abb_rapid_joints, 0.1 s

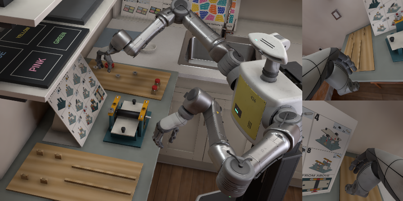R joints 111 88 -122 106 70 -71 102, 633 -562 166, -1 1 -100, 50 -87 -1, 40, tips 14 22 134, 26 79 135, 7 78 136, -11 43 71. L joints 83 50 -63 140 62 -101 101, 526 57 183, 0 -1 -100, -100 2 0, 30, tips 15 -28 134, 25 -74 135, 7 -73 135, -11 -74 131. Torso joints 727. Base. Camera 1001 1096 1235, -29 -75 -60, -95 32 6
T_ROB_R: MoveAbsJ [110.8,87.9,-122.2,105.8,69.8,-71.1,102.2], vmax, fine, tool0;
T_ROB_R: g_MoveTo 39.9;
T_ROB_R: Set_thumb [14.0,22.5,134.0];
T_ROB_R: Set_index [25.6,78.8,135.5];
T_ROB_R: Set_middle [6.5,78.3,135.7];
T_ROB_R: Set_ring [-10.6,43.2,71.2];
T_ROB_L: MoveAbsJ [82.5,49.8,-63.3,139.7,61.7,-101.2,100.9], vmax, fine, tool0;
T_ROB_L: g_MoveTo 29.6;
T_ROB_L: Set_thumb [14.8,-27.7,134.1];
T_ROB_L: Set_index [25.4,-73.7,135.5];
T_ROB_L: Set_middle [7.0,-73.3,135.1];
T_ROB_L: Set_ring [-11.2,-74.0,131.3];
Set_torso [726.7];
Set_base [0.0,0.0,0.0];

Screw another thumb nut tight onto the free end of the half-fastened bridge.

T_ROB_R: MoveAbsJ [107.0,92.3,-121.7,100.9,67.7,-62.3,90.8], vmax, fine, tool0;
T_ROB_R: g_MoveTo 40.1;
T_ROB_R: Set_thumb [13.6,22.3,134.0];
T_ROB_R: Set_index [25.3,79.0,135.4];
T_ROB_R: Set_ring [-10.6,43.2,71.3];
T_ROB_L: MoveAbsJ [82.5,49.9,-63.3,139.6,61.7,-101.2,100.8], vmax, fine, tool0;
T_ROB_L: g_MoveTo 29.5;
T_ROB_L: Set_thumb [14.7,-27.8,134.1];
T_ROB_L: Set_index [24.7,-74.4,135.5];
T_ROB_L: Set_middle [7.0,-72.6,135.2];
T_ROB_L: Set_ring [-11.1,-74.0,131.2];
